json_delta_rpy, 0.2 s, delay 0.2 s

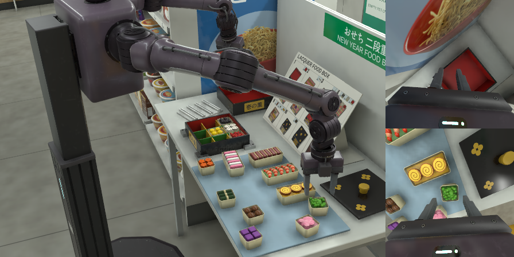R 468 -540 92, 0 0 -100, 88 -48 0, 63. L 697 279 175, 26 19 -95, 57 -82 -1, 30. Base. Camera -360 -1399 980, 39 78 -50, 88 -48 -6

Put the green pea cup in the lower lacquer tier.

{"right": {"position": {"x": 0.2, "y": 0.5, "z": -2.4}}}
